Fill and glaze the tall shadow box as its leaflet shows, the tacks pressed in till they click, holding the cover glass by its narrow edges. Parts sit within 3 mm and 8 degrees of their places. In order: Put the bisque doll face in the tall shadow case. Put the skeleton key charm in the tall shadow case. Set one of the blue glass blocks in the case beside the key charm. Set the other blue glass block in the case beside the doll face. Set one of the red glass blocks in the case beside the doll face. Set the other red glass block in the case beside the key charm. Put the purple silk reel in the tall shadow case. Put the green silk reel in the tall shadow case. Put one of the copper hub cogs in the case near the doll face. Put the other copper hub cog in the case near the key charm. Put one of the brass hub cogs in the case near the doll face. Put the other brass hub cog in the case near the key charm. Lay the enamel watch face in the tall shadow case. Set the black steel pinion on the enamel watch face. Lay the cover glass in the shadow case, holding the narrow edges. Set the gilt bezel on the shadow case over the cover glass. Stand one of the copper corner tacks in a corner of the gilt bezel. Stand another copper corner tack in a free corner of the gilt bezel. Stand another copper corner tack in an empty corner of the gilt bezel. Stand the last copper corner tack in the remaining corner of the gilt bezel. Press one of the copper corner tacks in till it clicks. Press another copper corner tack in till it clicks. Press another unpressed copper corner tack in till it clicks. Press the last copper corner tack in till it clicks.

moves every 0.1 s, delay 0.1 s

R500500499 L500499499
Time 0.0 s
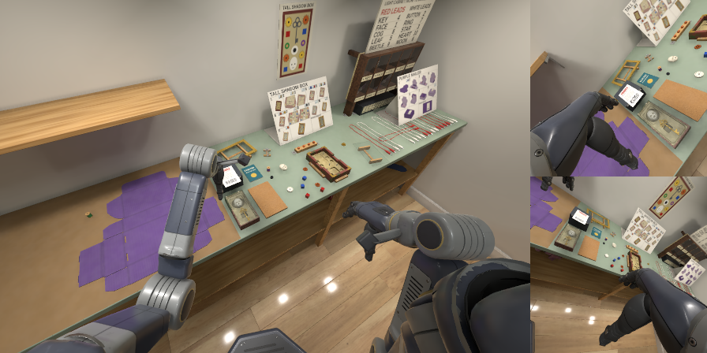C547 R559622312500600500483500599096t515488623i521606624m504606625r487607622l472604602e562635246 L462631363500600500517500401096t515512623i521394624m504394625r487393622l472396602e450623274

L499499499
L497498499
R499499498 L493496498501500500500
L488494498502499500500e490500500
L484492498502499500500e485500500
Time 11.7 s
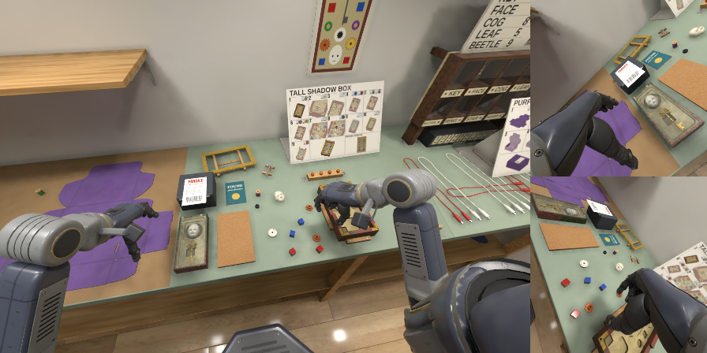C547 R542628332499600500424500565026t515518624i515574625m506544574r490540566l478539560e586626264 L423623312500600500503500400096t515512623i521394624m504394625r487393622l472396602e404623231

R485505516501482500500
R486505516500483500500i500501500
R486505517500483501500m500500501
R486504517501482501500
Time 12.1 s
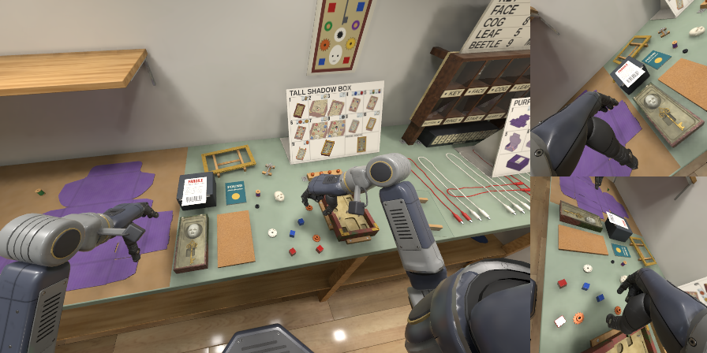C547 R537630339499600499411500545028t515517624i515576625m506544574r490540566l478539560e589621275 L423623311500600500503500400096t515512623i521394624m504394625r487393622l472396602e404623231

R485504517501482500500
R485504517500483500500
R485505517500483501500
R486505516501482501500
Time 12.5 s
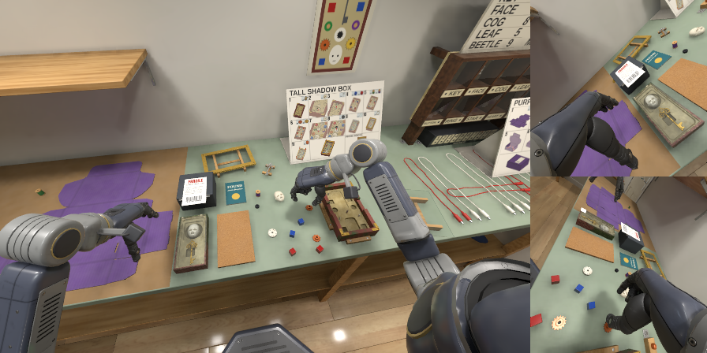C547 R530632347499600499402499519028t515517624i515576625m506544575r490540566l478539560e589614287 L423623311500600500503500400096t515512623i521394624m504394625r487393622l472396602e404623230

R486504516501482501500
R485504517500483500500
R485504517500483500500
R486504517501482501500e486480528
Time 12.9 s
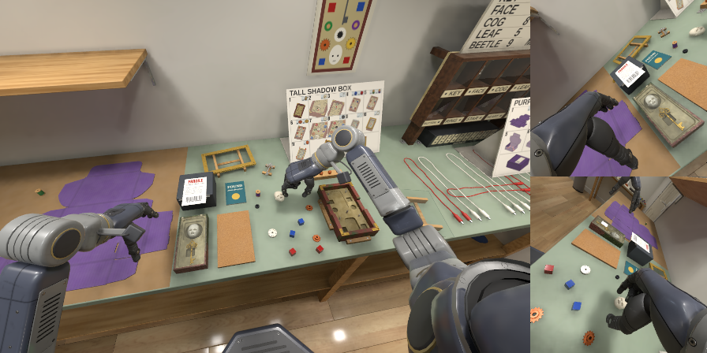C547 R523634355499600499400499491028t515517624i515576625m506544575r490540566l478539560e583607300 L423623311500600500503500400096t515512623i521394624m504394625r487393622l472396602e404623230

R486504517501482501500
R486505517501483500500
R485505516500483500500
R489509512500487500500
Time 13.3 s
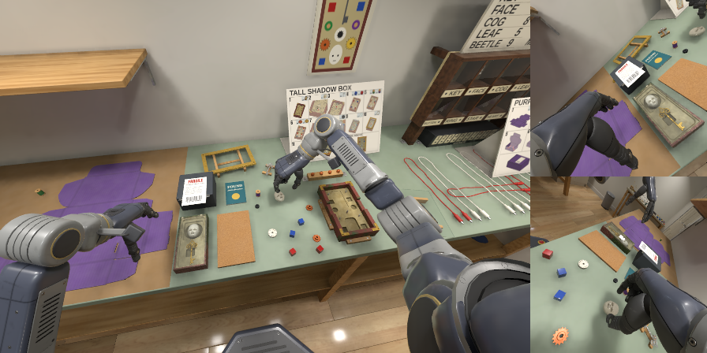C547 R516636363498600499407498465028t515517624i515576625m506544575r490540566l478539560e574597312 L423623311500600500503500400096t515512623i521394624m504394625r487393622l472396602e404623230

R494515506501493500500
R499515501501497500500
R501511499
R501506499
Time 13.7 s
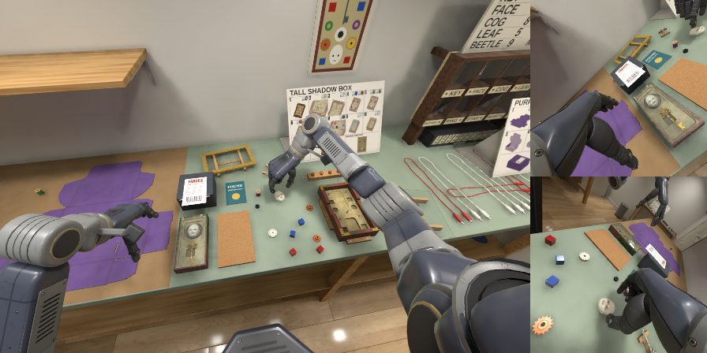C547 R514642366498600499411498455028t515517624i515576625m506544575r490540566l478539560e569597314 L423623311500600500503500400096t515512623i521394624m504394625r487393622l472396602e404623230

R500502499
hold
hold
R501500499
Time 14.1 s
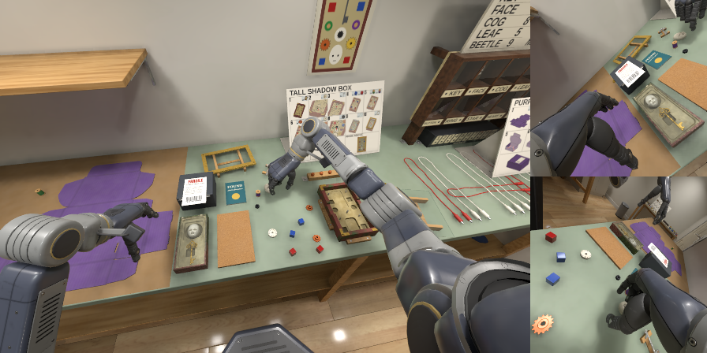C547 R514643366498600499411498455028t515517624i515576625m506544575r490540566l478539560e569597314 L423623311500600500503500400096t515512623i521394624m504394625r487393622l472396602e404623230

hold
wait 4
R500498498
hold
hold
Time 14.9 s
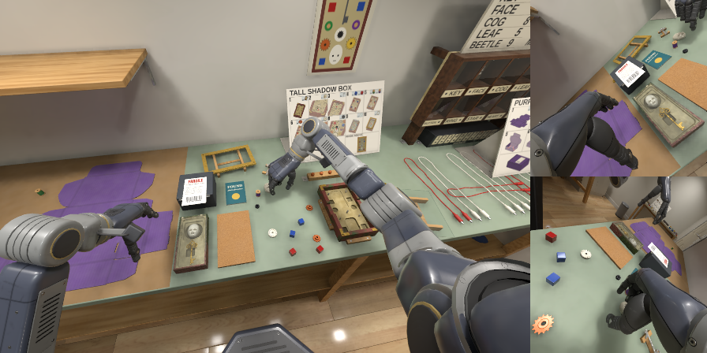C547 R514643366498600499411498455028t515517624i515576625m506544575r490540566l478539560e570597313 L423623311500600500503500400096t515512623i521394624m504394625r487393622l472396602e404623230

R500494499t500501500i500499500
R499490501500502500500t500504500i500496500m500500499
R493491507500506500500t500511498i501489498m500500497r500500498l501500498
R487496513500509500500t500505500i501496500m500500499r500500499l501500500
